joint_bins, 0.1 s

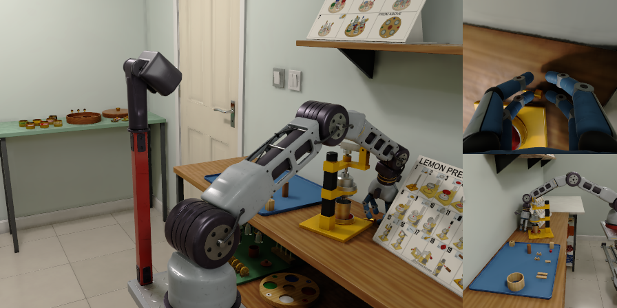R joints -9 57 61 17 52 77, 1063 182 844, 16 26 -95, 24 -95 -22, 17, tips 18 -17 146, 18 17 147, -18 17 147, -18 -18 147. Torso joints 346. Base. Camera -97 -810 1449, 48 83 -26, 87 -50 1

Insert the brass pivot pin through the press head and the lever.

128 127 129 126 126 129 35 128 128 128 128 128 128 128 128 128 128 128 128 128 128 128 128
